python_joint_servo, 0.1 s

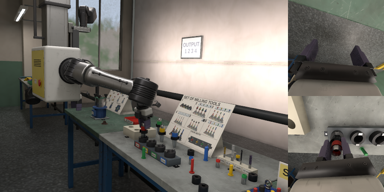R joints 64 71 -83 131 62 -76 57, 394 -308 122, 20 2 -98, 10 -99 0, 30. L joints -20 53 12 144 59 -110 38, 256 369 118, 0 0 -100, 0 -100 0, 94. Torso joints 352. Base. Camera -391 -1361 458, 59 80 -13, 81 -59 4
right.servo_j([1.118, 1.238, -1.457, 2.291, 1.078, -1.320, 0.996])
right.gripper.move(0.030)
left.servo_j([-0.347, 0.931, 0.202, 2.510, 1.036, -1.924, 0.662])
left.gripper.move(0.094)
torso.move(0.352)
base.move(0.000, 0.000, 0.000)

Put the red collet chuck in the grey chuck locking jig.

right.servo_j([1.090, 1.229, -1.468, 2.274, 1.046, -1.296, 0.998])
right.gripper.move(0.020)
left.servo_j([-0.345, 0.931, 0.200, 2.509, 1.036, -1.924, 0.663])
